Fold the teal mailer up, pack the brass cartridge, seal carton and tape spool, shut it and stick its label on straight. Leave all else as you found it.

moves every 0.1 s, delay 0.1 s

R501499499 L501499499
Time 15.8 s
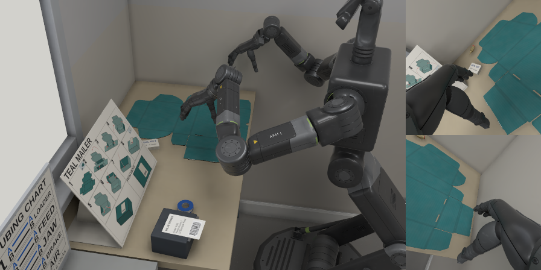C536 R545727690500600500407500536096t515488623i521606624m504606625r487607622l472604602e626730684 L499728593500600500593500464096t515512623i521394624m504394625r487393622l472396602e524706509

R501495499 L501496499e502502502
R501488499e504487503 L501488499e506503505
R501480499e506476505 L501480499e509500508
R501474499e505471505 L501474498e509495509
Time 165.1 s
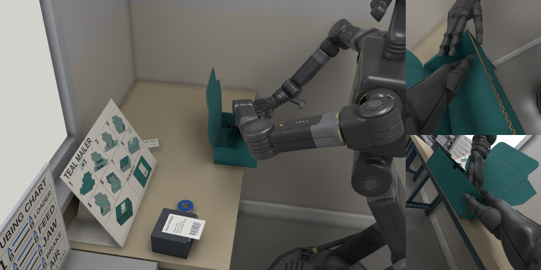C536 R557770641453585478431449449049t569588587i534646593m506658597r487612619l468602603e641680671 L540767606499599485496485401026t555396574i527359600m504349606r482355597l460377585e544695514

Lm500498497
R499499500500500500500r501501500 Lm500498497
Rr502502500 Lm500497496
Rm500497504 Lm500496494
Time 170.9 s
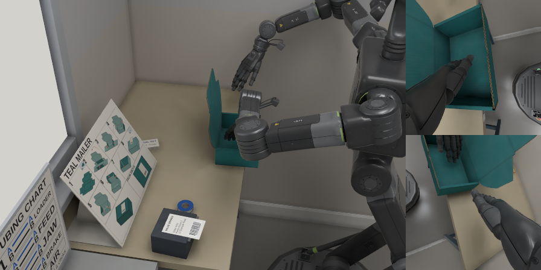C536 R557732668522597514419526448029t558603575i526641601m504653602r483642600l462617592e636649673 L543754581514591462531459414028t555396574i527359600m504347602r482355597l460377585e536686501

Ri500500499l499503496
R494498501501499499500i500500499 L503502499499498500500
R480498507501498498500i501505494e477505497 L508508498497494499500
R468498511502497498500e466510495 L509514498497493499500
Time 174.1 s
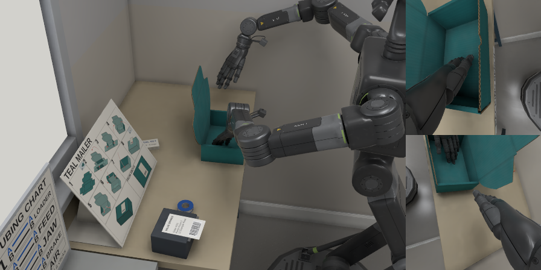C536 R542732675525595518423530444028t555604575i526641601m504654602r482645597l461620589e617652669 L532765583514594469536466413031t555396574i526357597m506343596r483356598l460377585e538691501

R491500491498499504500 Lm484526522r499500500
R487500486496498507500 Lm484527523
R483500482493498509500 Lm484528523
R478499479491498512500 Lm485528523
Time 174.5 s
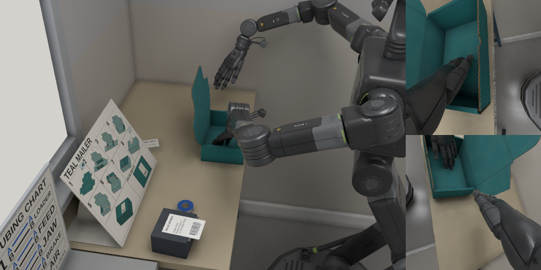C536 R538732670517598514422522442028t555604575i526641601m504654602r482645597l461620589e618653669 L532765583513594469535466413031t555396574i526357597m504343597r483356598l460377585e538691501

R474497476490499514500 Lm485529524
R471493473489500517500e500509501
R468489472489502519500e501509501 Lm488530524
R466486474489504520500e502513501 Lm490531524
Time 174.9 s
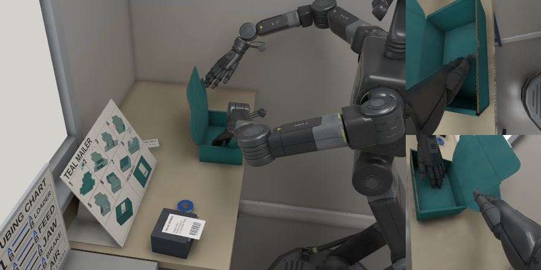C536 R526730659495600499421495439028t555604575i526641601m504654602r483645598l461620589e618657669 L531765583513594469536466413030t555396574i526357597m499344599r483356597l460377585e538691501

R466484477488506521500e503517501 Lm491531524
R465479483488509522500e505516501 Lm494530524
R467479491488513522500e505516501 Lm496530524
R471481498489517519500e507517501 Lm497529523
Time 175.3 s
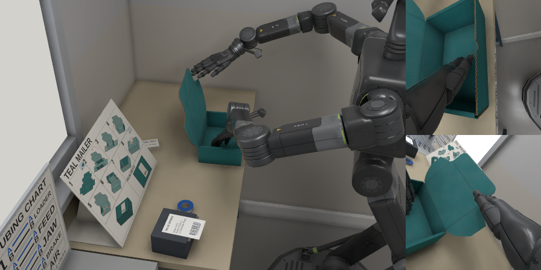C536 R511722650463592484422460452028t555604575i526641601m504653602r482645597l461620589e619663670 L531765583513594469536467413029t555396574i526357597m496346601r483356597l460377585e537691500

R475483508491521516500e508517501 Lm498529523
R481489515492523511500i500503496e508519500 Lm498529522
R488496522492525506500 Lm499529522
R496504527492527501500e510518500 Lm499529523
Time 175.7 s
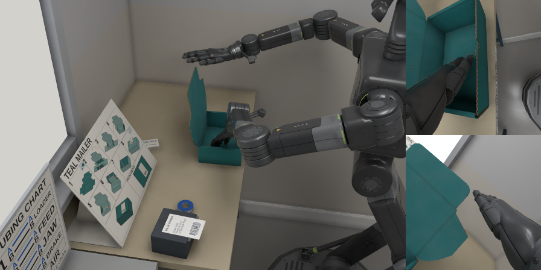C536 R501715654441580488422440484028t555604575i526641601m504653602r482645597l461620589e621670670 L531765583513594469537467413029t555396574i526357597m498346601r483356597l460377585e537691500

R505516528493526495500e512518500 Lm497528522
R514525526494524488500e511519499 Lm498528522
R521529524496521483500e510519498 Lm498528522
R524529522500517478500e507515498 Lm499528522
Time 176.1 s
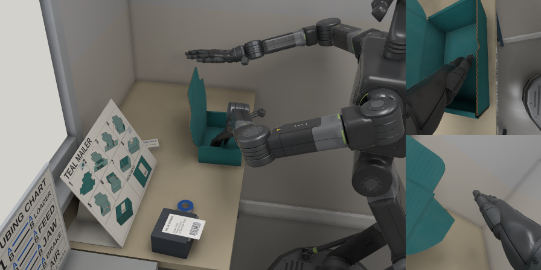C536 R505723667448585502417449521028t555604575i526641601m504653602r482645597l461620589e625677670 L530765583513594470537467413029t555396574i526357597m500346601r483356597l460377585e537691500

R522522520505510476500e501513497 Lm499528522
R518513518508503477500e497511496 Lm500528522
R515506517510497478500e494510495 Lm500528522
R514503514510493479500e492509495 Lm501528522
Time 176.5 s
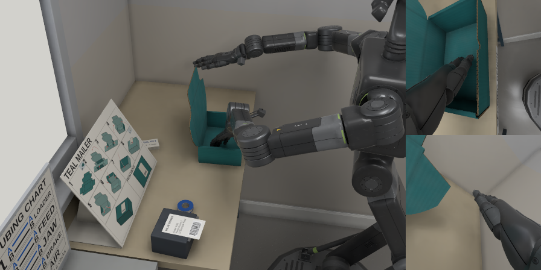C536 R516731676479597513407476528028t555604575i526641600m504653602r482645597l461620589e627683668 L530765583513594470538467414029t555396574i526357597m501346601r483356597l460377585e537691500

R515502510508491480500e492508495 Lm501528522
R515501507505488481500e492508495
R516501504503486482500e492508495 Lm501528522
R517502500501484483500e492508495
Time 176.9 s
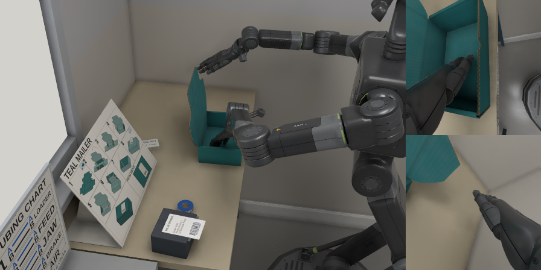C536 R524732681505598521401502512028t555604575i526641600m504653602r482645597l461620589e623687666 L530765583513594470538467414029t555396574i526357597m503346601r483356597l460377585e537691500

R517500497499483484500e493507495
R517500495497483486500e493507495
R515500494496482488500e494507495 Lm500527522
R514500493495482490500e494506495
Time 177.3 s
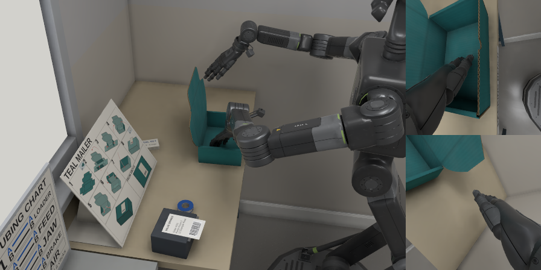C536 R532733680520595522404523487028t555604575i526641600m504653602r482645597l461620589e621690664 L530765583513594470539467414029t555396574i526357597m504346601r483356597l460377585e537691500

R513499492494483492500e495506496
R511498493494484494500e496505496
R510499494495485495500e496505496
R508499494495487496500e497503497
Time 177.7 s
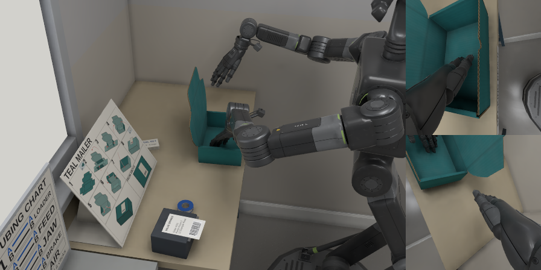C536 R538732677525595520413531461028t555604575i526641600m504653602r482645597l461620589e619693662 L530765583513594470539467414029t555396574i526357597m504346601r483356597l460377585e537691500

R506499494496490497500e498503498
R505498496497492498500e498503498
R504499497497494499500
R502499498498496499500
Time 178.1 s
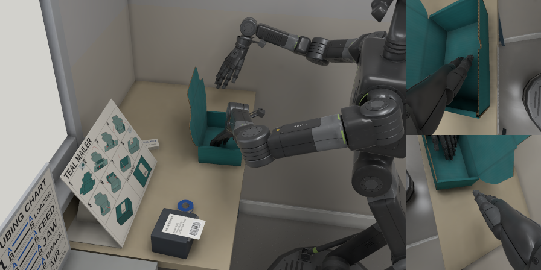C536 R541732675525595519421531447028t555604575i526641600m504653602r482645597l461620589e618694661 L530765583513594470539467414029t555396574i526357597m504346601r483356597l460377585e537691500

hold
hold
Lm500528522
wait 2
R499500499
L502515490
hold
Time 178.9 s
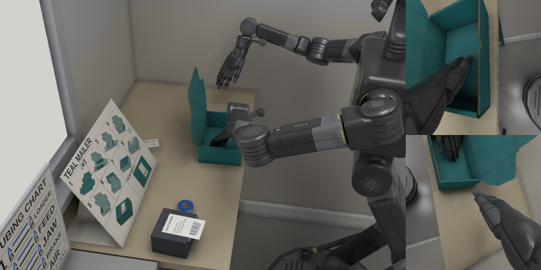C536 R542732674525595518423531445028t555604575i526641600m504653602r482645597l461620589e618694661 L530765583513594470539467414029t555396574i526357597m504346601r483356597l460377585e537691500

L502514490m499527522
hold
L502514490
L502514490
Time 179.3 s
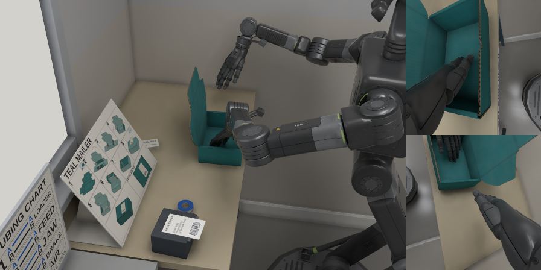C536 R542732674525595518423531445028t555604575i526641600m504653602r482645597l461620589e618694661 L530764583513594469539467414029t555396574i526357597m505347602r483356597l460377585e537690501

L502514490m499526521
L502514490
L502514490
L502513490
Lm499525520
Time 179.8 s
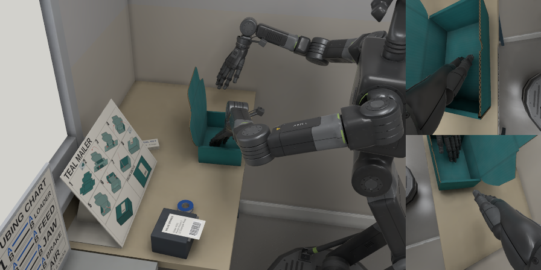C536 R542732674525595518423531445028t555604575i526641600m504653602r482645597l461620589e618694661 L530764583514594469539466414029t555396574i526357597m504347603r483356597l460377585e537690501

hold
hold
L502514490m499525519
R501499500500501500500 L502514491490500495500m499524519 B499498503
R503499501500502500500 L501514492490501495500 B497495508
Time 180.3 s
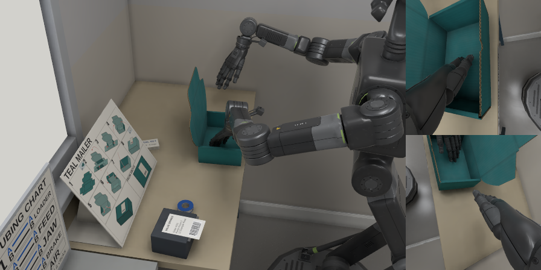C536 R541732674525595518423531445028t555604575i526641600m504653602r482645597l461620589e618694661 L530764583514594468538466414028t555396574i526357597m504348603r483356597l460377585e537690501

R505500502500502500500 L500514493489502495500 B496493512
R508500503500503500500 L500514495489502495500 B495491515
R508499502500504500500 L499514495489502495500m498523518 B494489518
R508499502500504500500 L499514495489503495500 B493488520
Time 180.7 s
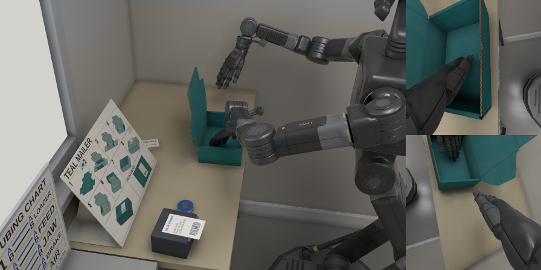C536 R542732675525595518422531445028t555604575i526641600m504653602r482645597l461620589e618695664 L529764583514594469538466414028t555396574i526357597m505348603r483356597l460377585e541690502

R507499502500504500500 L498514495489503495500m498522518 B493488520
R507499502500504500500 L498514494489503495500 B494489519
R506500501500503500500 L499514494490503495500 B495490516
R504500501500502500500 L499514493m498522518 B495492513
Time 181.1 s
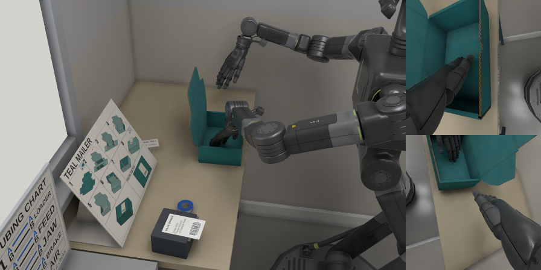C536 R542732674525595518422531445028t555604575i526641600m504653602r482645597l461620589e619695668 L530764583513594468539465414028t555396574i526357597m504347603r483356597l460377585e548690503

R502500501 L500514492490501495500m499521518 B497495509
R501499500500501499500
Lm499521518
hold
